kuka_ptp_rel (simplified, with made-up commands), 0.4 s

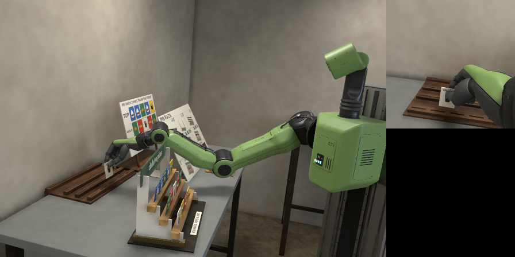R joints 51 25 69 -66 50, 746 -425 104, 50 8 -86, 55 -79 25, 0, tips 21 49 120, 20 61 126, 5 35 76, -9 33 67. Torso joints 543. Base. Camera 983 780 552, -41 -88 -23, -91 41 7

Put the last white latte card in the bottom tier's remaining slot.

PTP_REL {A1 -0.60, A2 5.11, A3 14.02, A4 -15.31, A5 -0.21}
